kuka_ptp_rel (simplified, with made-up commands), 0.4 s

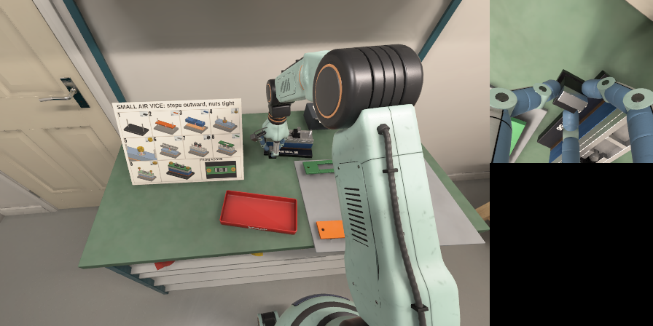R joints -5 42 83 -1 50 7, 575 51 86, 0 0 -100, 100 -3 0, 26, tips 0 -21 146, 18 10 146, -19 10 146. Torso joints 315. Base. Head -5 52. Camera 44 203 700, 61 -5 -79, -9 -100 0

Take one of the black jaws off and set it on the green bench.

PTP_REL {A1 -1.39, A2 2.69, A3 4.46, A4 -0.30, A5 -6.84, A6 0.00}
GRIP(11.6)
